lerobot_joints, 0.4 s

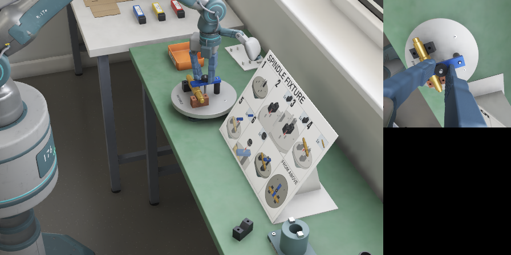R joints -28 49 79 0 53 129, 611 304 114, 0 0 -100, 98 -20 0, 25. Torso joints 178. Base. Camera 756 -1378 1235, -9 78 -62, 99 12 0
{"j1.pos": -27.7, "j2.pos": 48.9, "j3.pos": 78.5, "j4.pos": -0.2, "j5.pos": 52.6, "j6.pos": 129.2, "grip.pos": 28, "t1.pos": 178.0, "forward.pos": 0.0, "left.pos": 0.0, "turn_left.pos": 0.0}

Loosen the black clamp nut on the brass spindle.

{"j1.pos": -27.7, "j2.pos": 49.1, "j3.pos": 78.2, "j4.pos": 0.3, "j5.pos": 52.7, "j6.pos": 116.5, "grip.pos": 0, "t1.pos": 177.9, "forward.pos": 0.0, "left.pos": 0.2, "turn_left.pos": 0.0}
